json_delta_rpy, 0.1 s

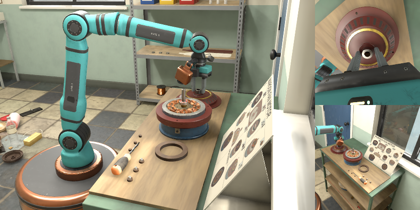R 713 50 70, 0 0 -100, 92 -38 0, 41. Base. Camera 832 -1323 620, -21 89 -41, 98 21 -4

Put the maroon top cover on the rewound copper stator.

{"arm": {"position": {"x": 0.0, "y": 0.0, "z": -0.6}}}
